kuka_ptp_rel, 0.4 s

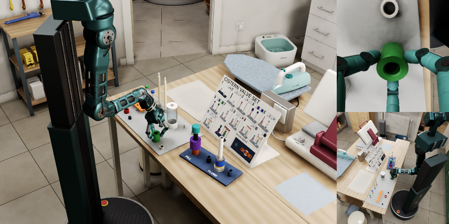R joints -56 -17 103 -36 -65 -116, 260 160 49, 1 0 -100, -100 -2 -1, 38, tips 0 -28 152, 24 14 152, -23 13 152. Torso joints 836. Base. Camera 620 -1556 1431, -14 80 -58, 99 16 -1

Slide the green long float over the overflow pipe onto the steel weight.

PTP_REL {A1 5.26, A2 -0.59, A3 7.51, A4 2.74, A5 -3.97, A6 -6.94}
GRIP(23.3)
